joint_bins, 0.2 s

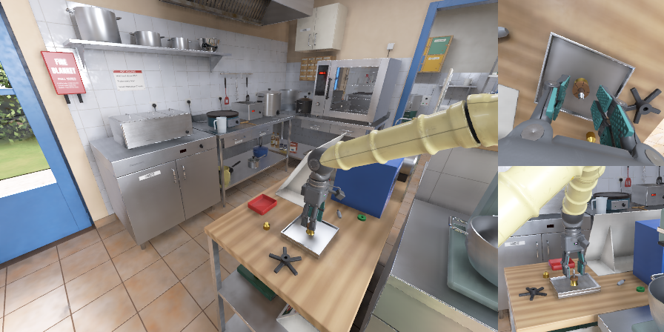R joints 134 22 39 102 -50 -59 -13, 741 -96 73, 0 0 -100, -88 47 0, 50. Torso joints 530. Base. Camera 141 18 551, 89 18 -42, 19 -98 0

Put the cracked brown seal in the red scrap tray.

125 127 127 129 126 132 130 113 129 128 128 128
